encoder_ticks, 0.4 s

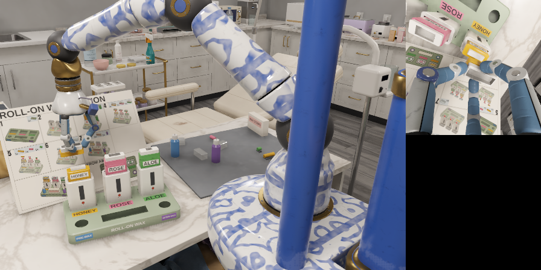R joints -29 43 8 71 -6 66 -39, 530 316 217, 0 1 -100, 24 97 1, 23, tips 0 -19 146, 18 10 146, -17 10 146. Torso joints 585. Base. Camera -368 572 622, 74 -55 -39, -59 -81 1
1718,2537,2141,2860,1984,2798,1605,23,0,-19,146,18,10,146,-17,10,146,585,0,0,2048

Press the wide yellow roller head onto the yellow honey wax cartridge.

1736,2533,2147,2925,1995,2729,1598,8,0,-8,141,-3,2,135,3,0,135,585,0,0,2048
